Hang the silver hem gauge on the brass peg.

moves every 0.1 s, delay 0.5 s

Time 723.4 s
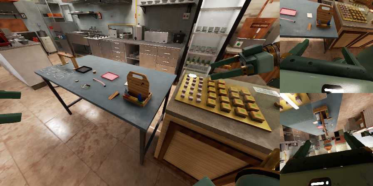C539 R570541334428554543448498415110e626571273 L418546295558555559572498431110e369559207

hold
Re497504504
Re492509511
Re489512516
Re487512518 L500499499
Re486511518 L500499499
R501499499e486510517
Re486509517
Re486508517
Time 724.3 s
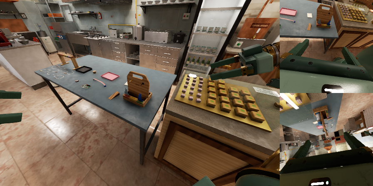C539 R570541334428554543448499415110e623574277 L418546295558555559572498431110e369559207

Re486507516
R500500499500500500460e486506515
R495500500501499498460e492502510
R489501501503498494460e500496504
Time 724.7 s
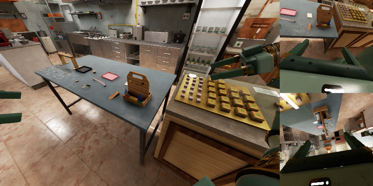C539 R570541334427553543448499415110e617579284 L418546295558555559572498431110e369559207

R478503504507497488500e506489501
R466505506511495483500
R456507509513492478500
R450509513514489474500
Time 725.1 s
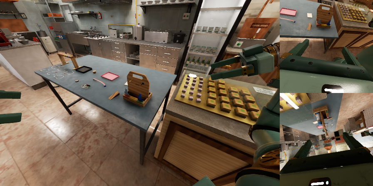C539 R569541334428554543449499414074e612581290 L418546295558555559572498431110e369559207

R452511514512489475500e509453516
R461511512509491481500e505457514
R468510511508492484500e494468518
R469510512507491484500e479482528
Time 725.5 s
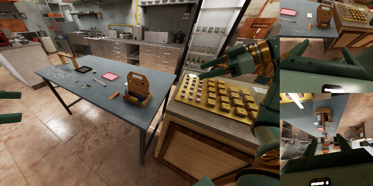C539 R558543337436562546455518413064e613577291 L418546295558555560572498431110e368559207

R463512515507489481500
R457516518506488479500
R452519521506486476500e453479537
R451521523505485475500e452469532
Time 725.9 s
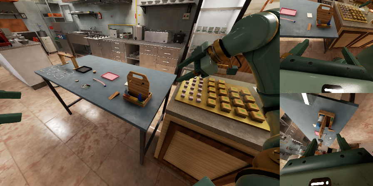C539 R538549343455575548481545413064e615556300 L418546295558555559572498431110e369559207

R451522524504484474500e452462526
R453524525503485475500e447463521
R455525526502485476500e443467516
R455528526500484477500e438474512
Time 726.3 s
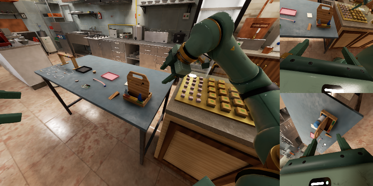C539 R524554349468581548507553415064e603552312 L418546295558555559572498431110e369559207

R456529527498484477500e434482507
R457530527498485478500
R459530526497486479500
R462531524496486481500
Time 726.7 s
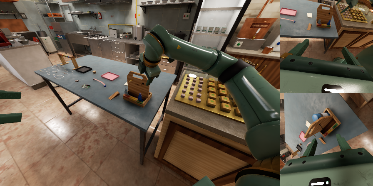C539 R504565359490587548544547423064e582537324 L418546295558555559572498431110e369559207

R468528521496488484500
R475524516497491488500
R483516511498494492500
R489510506499496495500
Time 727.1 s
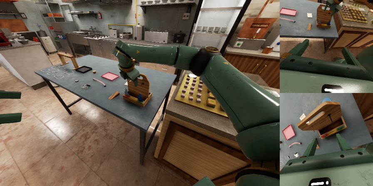C539 R486577371510589545572524435064e555530327 L418546295558555559572498431110e369559207

R495505503500497498500
R498502501
hold
hold
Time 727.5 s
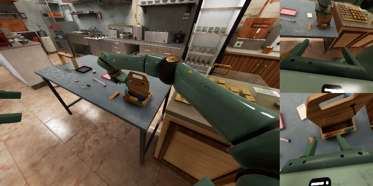C539 R473589380524588541584502446064e523536321 L418546295558555559572498431110e369559207

hold
hold
R502506501
R503513502
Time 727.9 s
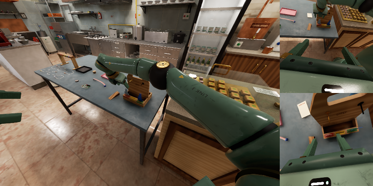C539 R472590381525588541586500448064e519538319 L418546295558555559572498431110e369559207

R505523504
R506529506500499500500
R507528506
R506523505
R504516503
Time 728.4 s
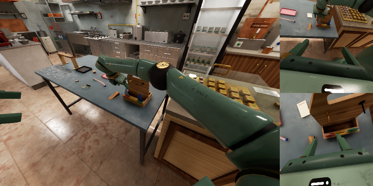C539 R472593381525588541586500448064e520539319 L418546295558555559572498431110e369559207

R502510501
hold
hold
R500499500
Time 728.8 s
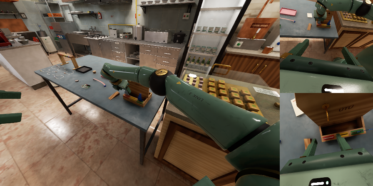C539 R474603383524588541586500449064e520545319 L418546295558555559572498431110e369559207

hold
hold
hold
hold
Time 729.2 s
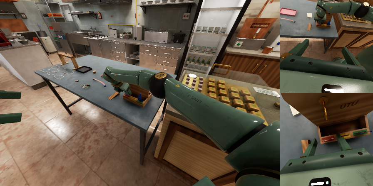C539 R475607384524588542586500449064e520548319 L418546295558555559572498431110e369559207

hold
R501499499
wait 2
R500499500
hold
R500499499500500500461
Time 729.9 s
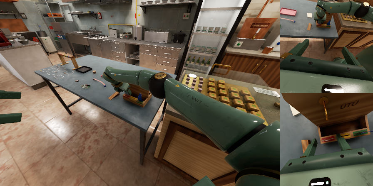C539 R475607384524588542586500449064e520548319 L418546295558555559572498431110e369559207

R500499499
R500499500
hold
R500499500
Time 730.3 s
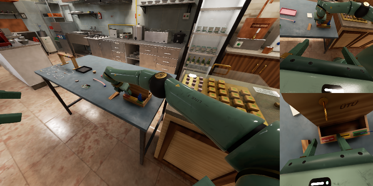C539 R475607384524588542586500449064e520548319 L418546295558555559572498431110e369559207

R500497499501500500496
R500496499
R500495500
R500495500
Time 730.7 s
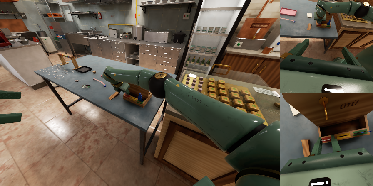C539 R475607384524588541586500449029e520548319 L418546295558555559572498431110e369559207

hold
hold
hold
hold
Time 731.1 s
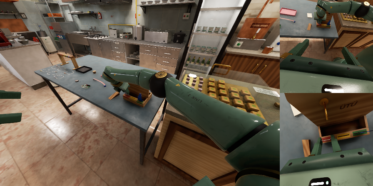C539 R475606384524587542586501449029e520547319 L418546295558555559572498431110e369559207

R500500499
R500502499
R500502499
R500501499
hold
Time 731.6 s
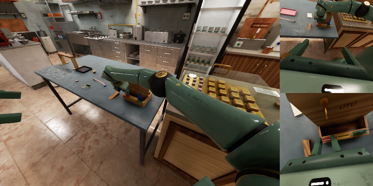C539 R475605384524588542586501449029e520547319 L418546295558555559572498431110e369559207

hold
R500498500
R500497500
R500495499
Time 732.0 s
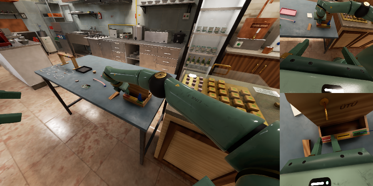C539 R474606384524587542586501449029e520547319 L418546295558555559572498431110e369559207

R500495499
hold
hold
hold
R501497499
